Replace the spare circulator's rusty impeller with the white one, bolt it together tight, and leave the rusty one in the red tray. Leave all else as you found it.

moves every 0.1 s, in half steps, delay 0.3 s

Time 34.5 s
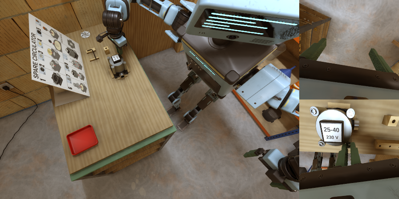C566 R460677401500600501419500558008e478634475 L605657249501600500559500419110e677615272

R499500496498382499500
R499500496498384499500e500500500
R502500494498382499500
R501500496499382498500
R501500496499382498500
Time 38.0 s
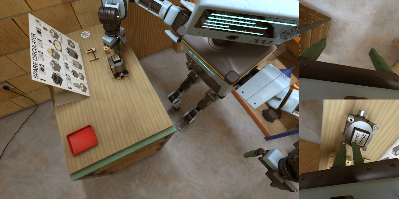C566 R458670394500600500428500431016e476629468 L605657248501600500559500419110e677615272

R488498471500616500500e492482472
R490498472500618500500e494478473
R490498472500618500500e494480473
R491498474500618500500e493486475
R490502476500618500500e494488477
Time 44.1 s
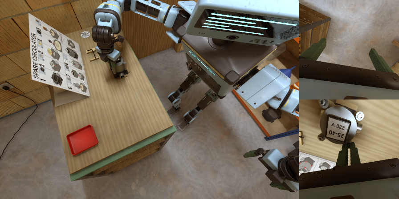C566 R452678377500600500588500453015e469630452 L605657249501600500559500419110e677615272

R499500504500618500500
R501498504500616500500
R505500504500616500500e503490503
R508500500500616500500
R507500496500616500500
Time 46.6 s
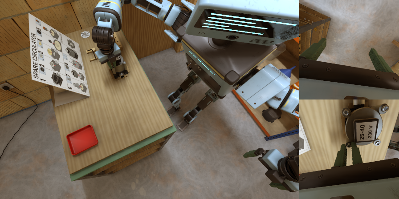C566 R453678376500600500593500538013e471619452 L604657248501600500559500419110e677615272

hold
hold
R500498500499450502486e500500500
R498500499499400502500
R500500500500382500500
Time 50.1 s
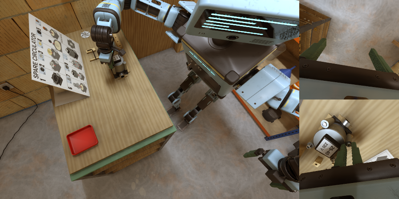C566 R452677377500600500466500406013e469628453 L605657249501600500559500419110e677615272

R499500496500618500500e501490496
R496500499500620500500
R496500501500622500500
R496502501501622498500e502490499
R496500501501620498500
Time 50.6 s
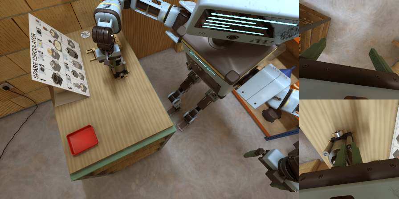C566 R452677376499600500401499486013e469626452 L604657249501600500559500419110e677615272

R497498503502620501500
R497500503502620501500e504488501
R499500504500620500500
R501500504500620500500
R503500503502620501500
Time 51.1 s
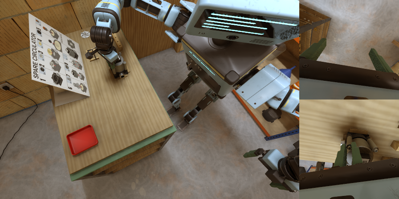C566 R451678376500600500444500583013e470623451 L604657249501600500559500419110e677615272

R506500502502616501500e504488501
R509500498500614500500
R506500494500616500500
R502500494500616500500e504486495
R500500500500618500500
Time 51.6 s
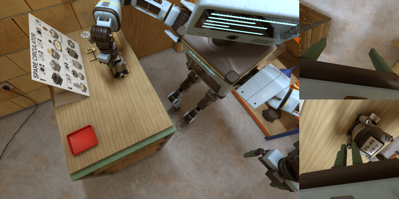C566 R452678377500600500549500587013e471621452 L604657249501600500559500419110e677615272

R498498506500598500500
R498500506501552498500
hold
hold
hold
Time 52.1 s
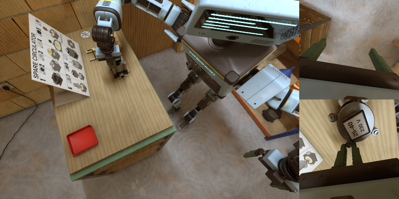C566 R452677377500600499600500509013e472619452 L605657249501600500559500419110e677615272

R500500500499450502486e500500500
R500500500499400502500
R500500500500380500500
R500500500500380500500e496510499
R500500500500380500500
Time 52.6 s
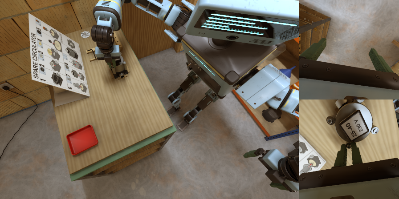C566 R452678377500600500595500532008e471620452 L605657249501600500559500419110e677615272

R500500500500380500500
R500500500500380500500e498506499
R500500500500380500500
R500500500500378500500
R500500500498378499500e499508504
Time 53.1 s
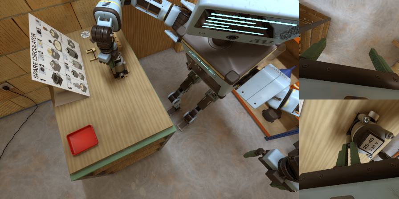C566 R452678377500600500502500600007e470622452 L604657249501600500559500419110e677615272

R500500500498380499500
R500500500500380500500
R500500500500380500500
R500500500500380500500e499504502
R500500500500380500500
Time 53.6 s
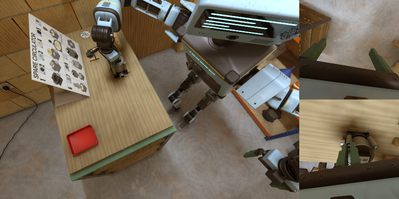C566 R452678377500600500417500555007e470625452 L605657249501600500559500419110e677615272

R500500500500380500500
R500500500500380500500e499504502
R500500500500378500500
R500500500500378500500
R498500499499380498500
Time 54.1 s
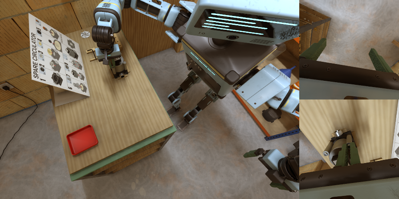C566 R452677377499600500414500449007e469627452 L604657249501600500559500419110e677615272

R498500499501382498500e499504502
R498500499500384500500
R498500499499384502500
R498500499498392499510
R496500499500464500506e501496498
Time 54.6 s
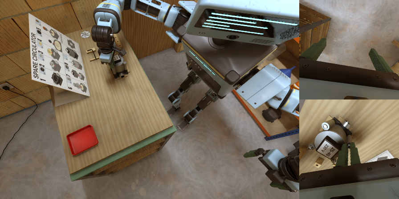C566 R452677377500600500518500402007e469629452 L605657249501600500559500419110e677615272

R492500498500556500500
R496498499500608500500
R499498502500620500500
R503500503502618501500e503490503
R506502500500616500500
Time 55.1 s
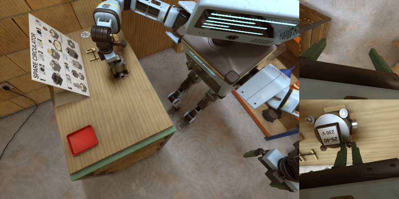C566 R451677376500600500531500405013e469629452 L604657248501600500559500419110e677615272

R507500496500616500500
R506500495500616500500e501490496
R502500494502616501500
R497500495500618500500
R496502499500620500500e502490499
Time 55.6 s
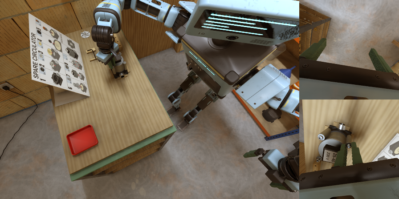C566 R453677376500600500430500429013e469627452 L605657249501600500559500419110e677615272

R496500501500620500500
R496498501500620500500
R496500501500620500500e502490499
R497500503502622501500
R497500503502622501500
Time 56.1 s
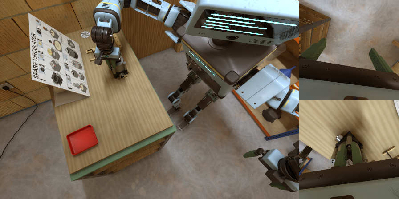C566 R452677376500600500405500530013e469625451 L604657249501600500559500419110e677615272

R499500504500620500500e504488501
R501500504500620500500
R505498504500618500500
R508502502500616500500
R507500498500616500500e503488497
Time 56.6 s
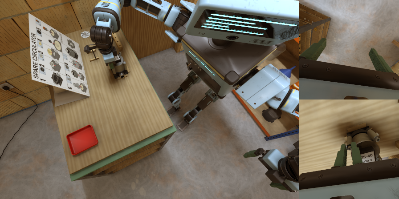C566 R451677376500600500486500599013e470622452 L604657249501600500559500419110e677615272

R504500493500616500500
R502498492500616500500
R499500502501618498500e504486499
R498500506501598498500
R499500504500552500500
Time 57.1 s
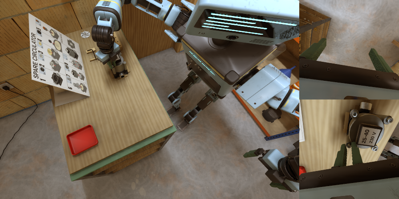C566 R453677376500600500581500559013e471620452 L605657249501600500559500419110e677615272

hold
hold
R500502500500450500486
R499502502500400500500
R499502502500380500500e496510499
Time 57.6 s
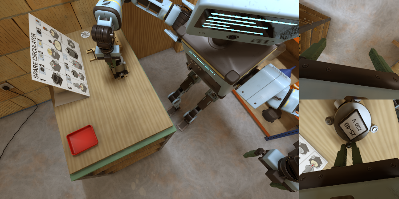C566 R452677377500600499600500507013e472618452 L604657249501600500559500419110e677615272

R499502502500380500500
R499502502500380500500
R498502501500378500500e496512499
R498502499500378500500
R498502499500380500500e497508497
